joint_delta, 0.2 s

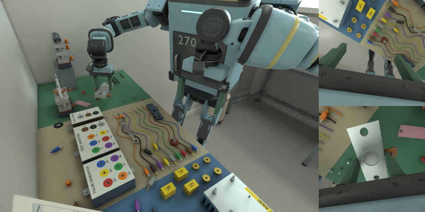R joints 50 68 -55 117 69 -86 8, 359 -360 106, 0 0 -100, 58 -81 0, 56. L joints 95 44 -78 117 -90 99 -107, 393 180 268, 0 0 -100, 0 -100 0, 110. Torso joints 506. Base. Camera 791 340 529, -66 -50 -56, -63 78 4

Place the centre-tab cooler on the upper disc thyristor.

R513515524499529478571490 B500500500
